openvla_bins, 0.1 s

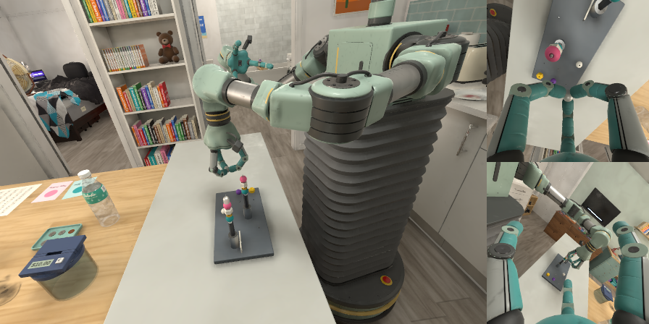R 19 -330 777, 35 51 -79, -94 15 -32, 142, tips 0 -82 147, 71 41 147, -71 41 147. L -45 28 633, 10 86 51, -50 48 -72, 9, tips 0 12 131, 10 -6 131, -11 -6 131. Base. Camera 492, -11 -85 -51

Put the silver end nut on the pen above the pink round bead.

128 128 128 128 128 128 255 128 128 128 128 128 128 128 128 128 130 127 124 125 101 112 0 128 128 128 128 128 128 128 128 128 128 128 128
